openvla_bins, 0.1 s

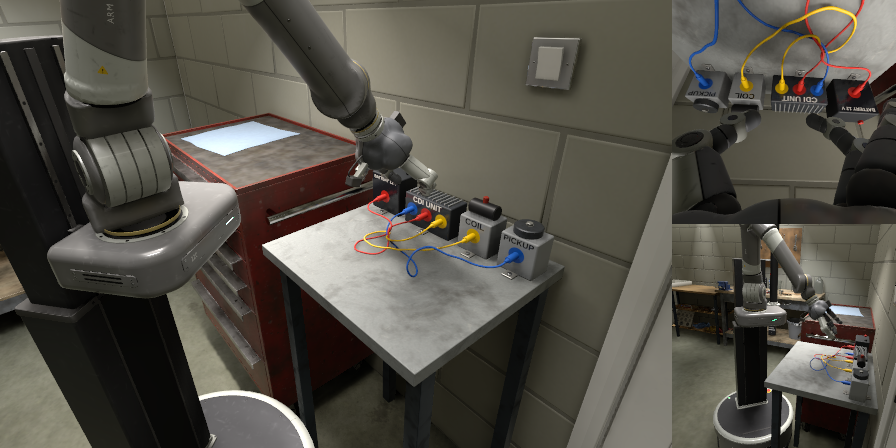R 155 -83 849, 53 50 69, -60 -35 72, 59, tips 0 -42 167, 30 125 157, 0 40 169, -30 125 157. Base. Camera 1356, -5 -88 -47

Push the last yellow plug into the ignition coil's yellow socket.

done
